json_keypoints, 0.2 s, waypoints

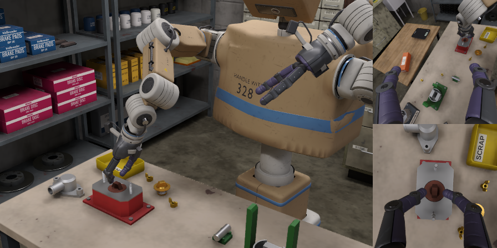R 472 -208 901, 6 -40 -91, -99 -16 0, 29, tips 0 -24 146, 0 22 146. L 379 190 1219, 58 -52 -62, -76 -62 -20, 126, tips 0 75 146, 0 -74 147. Base. Camera 1113 687 1526, -66 -64 -40, -70 71 1
{"right": {"points": [464.5, -160.0, 1010.7, 496.6, -204.1, 901.0, 447.8, -211.9, 901.0], "thumb": [0.0, -23.6, 146.2], "index": [0.0, 22.4, 146.4]}, "left": {"points": [308.6, 252.8, 1293.6, 323.0, 145.4, 1204.2, 434.4, 235.4, 1233.3], "thumb": [0.0, 74.6, 146.0], "index": [0.0, -74.1, 146.5]}, "base": [0.0, 0.0, 0.000]}

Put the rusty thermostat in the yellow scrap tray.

{"right": {"points": [465.4, -159.8, 1007.5, 493.2, -204.7, 897.8, 452.6, -211.1, 897.8], "thumb": [0.0, -18.6, 146.2], "index": [0.0, 18.4, 146.4]}, "base": [0.1, 0.0, 0.000]}
